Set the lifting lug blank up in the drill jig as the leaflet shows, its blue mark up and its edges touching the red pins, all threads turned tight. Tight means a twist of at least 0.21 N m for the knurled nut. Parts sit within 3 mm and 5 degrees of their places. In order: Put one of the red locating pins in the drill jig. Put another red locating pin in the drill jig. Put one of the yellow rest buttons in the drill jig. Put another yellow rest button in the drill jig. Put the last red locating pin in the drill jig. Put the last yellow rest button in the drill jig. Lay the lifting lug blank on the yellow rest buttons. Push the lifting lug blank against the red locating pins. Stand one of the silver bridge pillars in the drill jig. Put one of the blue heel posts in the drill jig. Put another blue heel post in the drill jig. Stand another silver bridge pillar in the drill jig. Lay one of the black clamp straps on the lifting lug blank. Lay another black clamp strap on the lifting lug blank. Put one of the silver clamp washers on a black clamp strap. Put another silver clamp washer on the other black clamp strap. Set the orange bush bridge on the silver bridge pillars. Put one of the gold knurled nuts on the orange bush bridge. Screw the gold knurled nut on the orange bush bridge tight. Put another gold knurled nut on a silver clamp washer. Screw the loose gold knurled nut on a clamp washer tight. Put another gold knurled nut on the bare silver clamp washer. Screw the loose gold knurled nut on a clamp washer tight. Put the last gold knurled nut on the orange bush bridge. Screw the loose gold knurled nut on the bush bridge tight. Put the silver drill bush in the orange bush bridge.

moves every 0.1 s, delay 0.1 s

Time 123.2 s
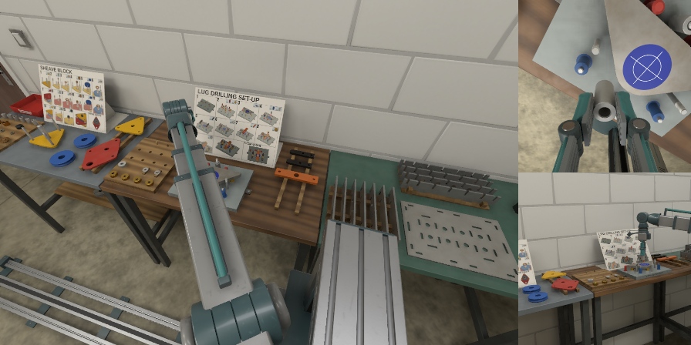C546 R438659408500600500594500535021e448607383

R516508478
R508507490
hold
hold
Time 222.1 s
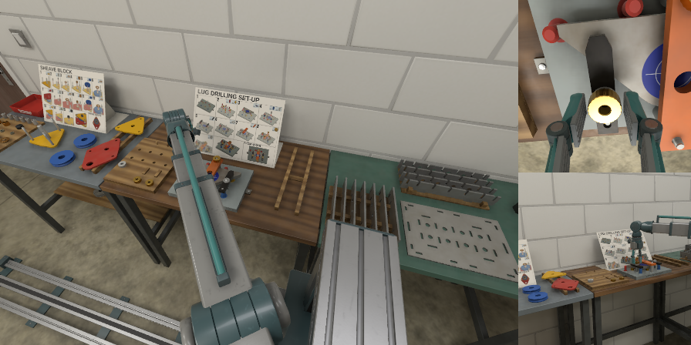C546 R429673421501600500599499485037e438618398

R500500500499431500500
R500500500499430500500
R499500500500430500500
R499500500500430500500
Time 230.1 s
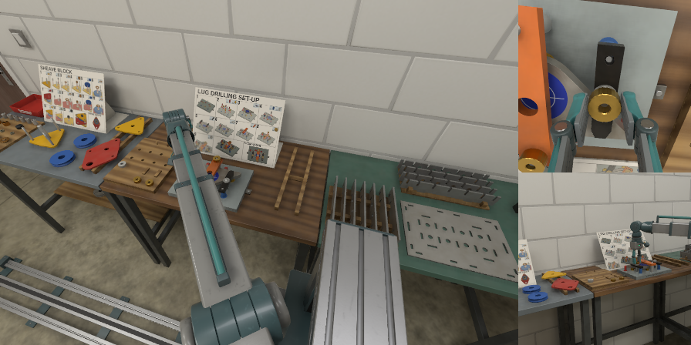C546 R429673421501600500403501524031e438618398

R499500500500565500500
R499500500501565500490
R499500500501565500500
R499500500501565500500
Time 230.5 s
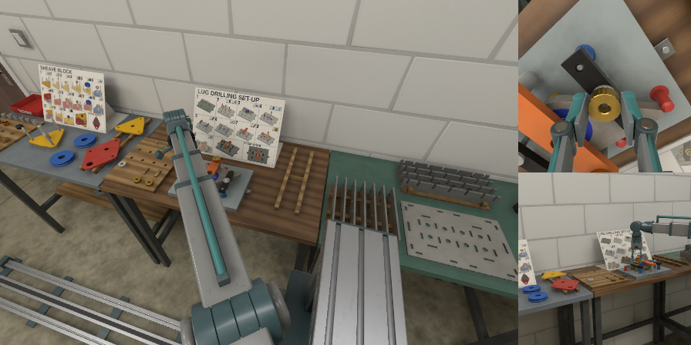C546 R429673421501600500456500590031e438618398

R499500500500565500500
R499500500500565500500
R499500500501565500500
R499500500501565500500
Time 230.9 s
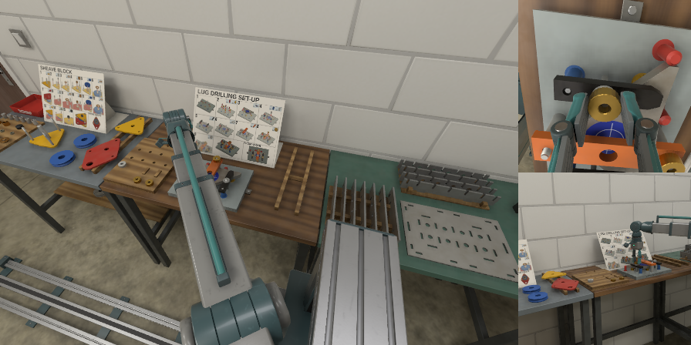C546 R429673421501600499523500597031e438618398

R499500500501565500500
R499500501501565500500
R499500501501565500500
R499500501501565500500
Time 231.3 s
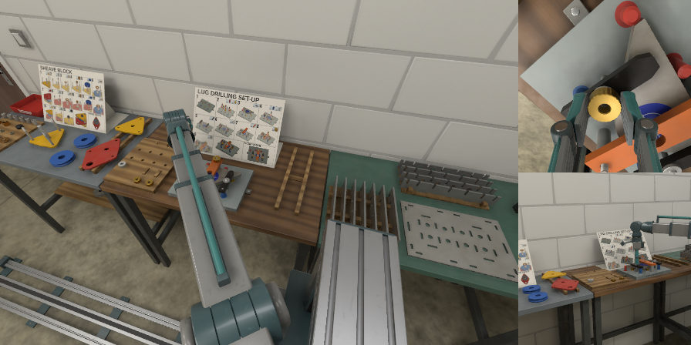C546 R429673421500600500589500545031e438618398

R499500501500565500500
R499500501500565500500
R500500501500565499500
R500500501500565499500
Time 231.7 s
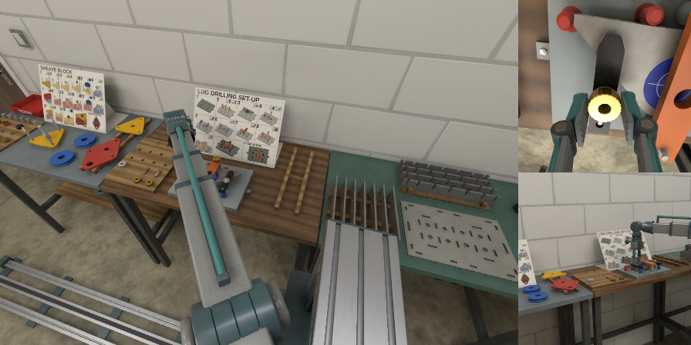C546 R429673421500600500595500469031e438618398

R500500501500565499500
R500500501501565499500
R500500501501565499500
R500500500500565500500
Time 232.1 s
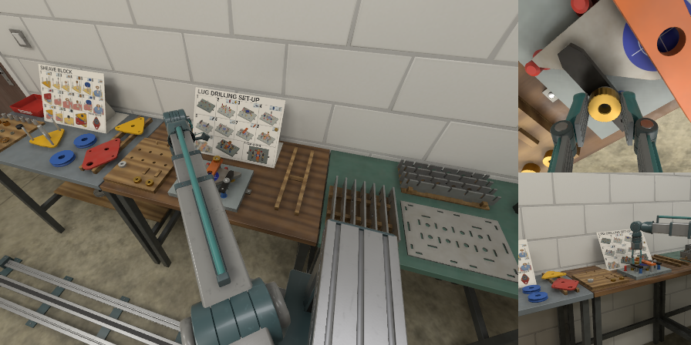C546 R429673421500600500554500416031e438618398

R500500500500566500500
R500500500500566500500
R500500500501565500500
R500500500501565500500
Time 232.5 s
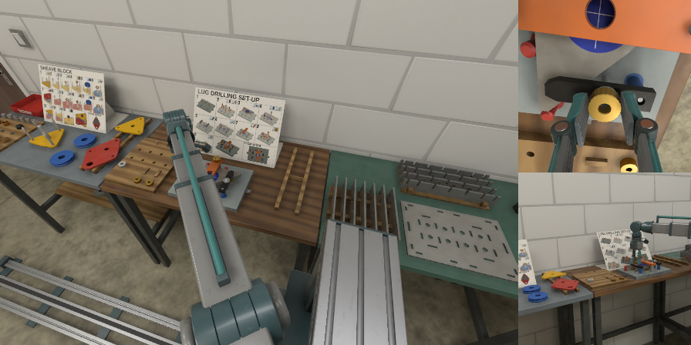C546 R429673421500600500479500402031e438618398

R500500500500561500500
R500500500500544499500
hold
hold
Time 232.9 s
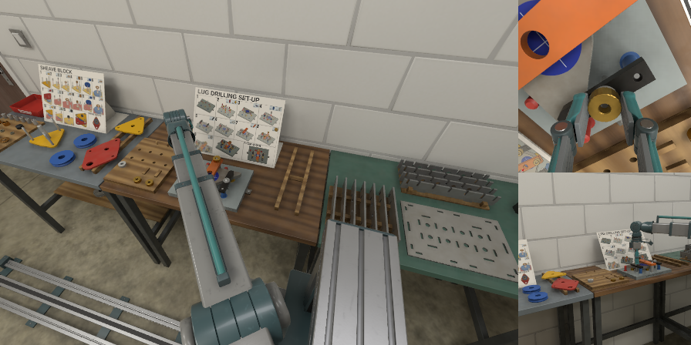C546 R429673421500600500420500440031e438618398

hold
hold
R500499500500477500510
R500499500500454500506
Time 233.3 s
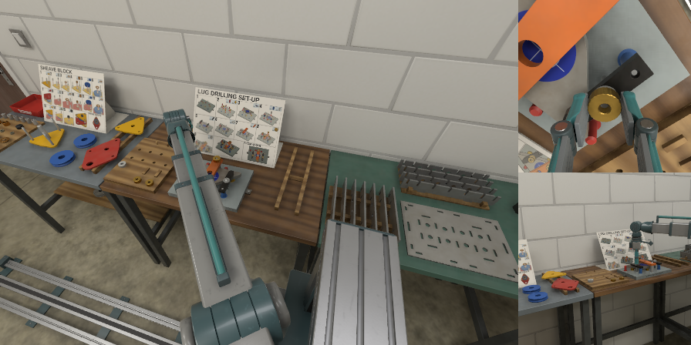C546 R429673421500600499417500445031e438618398

R500499500500436500500
R500500500500432500500
R500500500500431500500
R500500500500431500500
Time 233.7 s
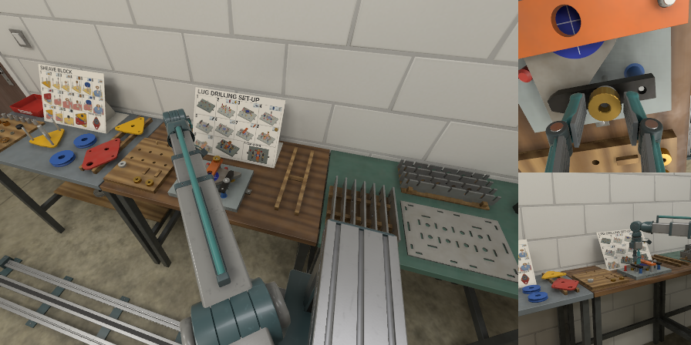C546 R429673421500600500465500406037e438618398

R500500500500430500500
R500500500500430500500
R500500500499430500500
R500500500499430500500
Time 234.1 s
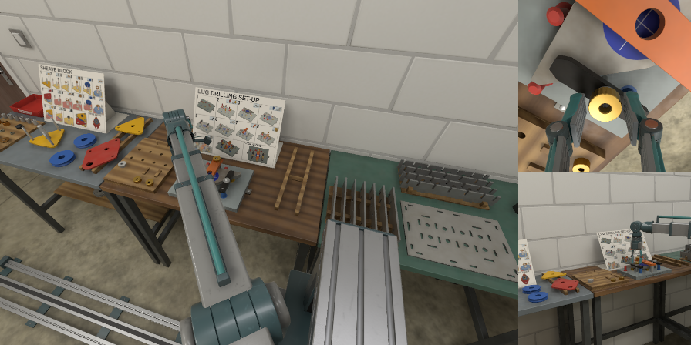C546 R429673421501600500555500417037e438618398

R500500500499430500500
R500500500500431500500
R500500500500431500500
R500500500500431500500
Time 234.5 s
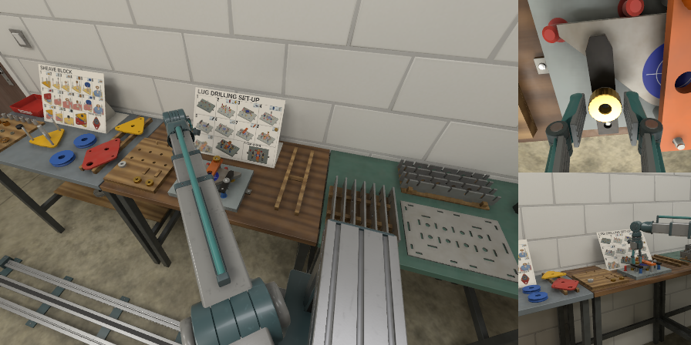C546 R429673421501600500597499475037e438618398

R500500500499430500500
R500500500499430500500
R500500500499430500500
R500500500500430500500
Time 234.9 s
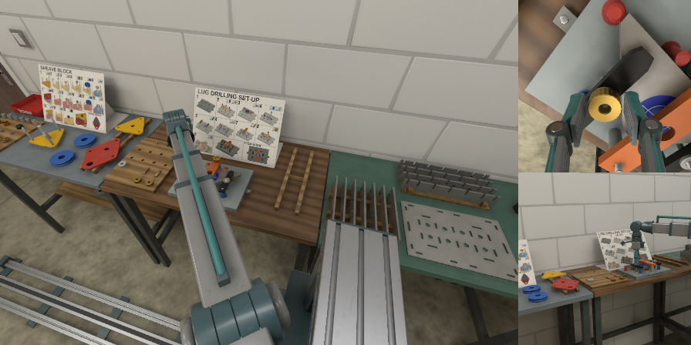C546 R429673421501600500577500563037e438618398

R500500500500431500500
R500500500500431500500
R500500500499431500500
R500500500499430500500
